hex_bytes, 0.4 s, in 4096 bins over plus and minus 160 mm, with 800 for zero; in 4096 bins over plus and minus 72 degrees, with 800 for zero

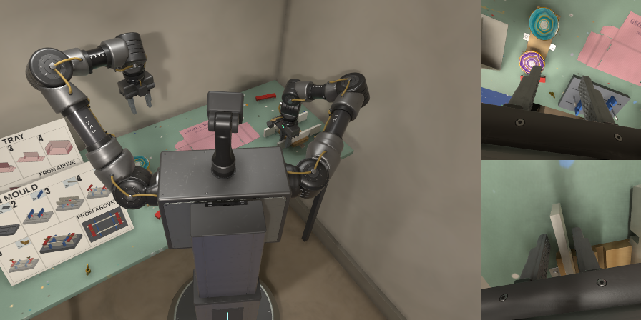R 237 1153 1135, 0 100 0, -54 0 84, 30. L -323 856 1002, 0 100 0, 75 0 66, 50. Base. Camera 1197, 3 75 66, 100 -3 0

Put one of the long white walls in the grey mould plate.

7FC802832800800800B978008008008008008008BC800800800
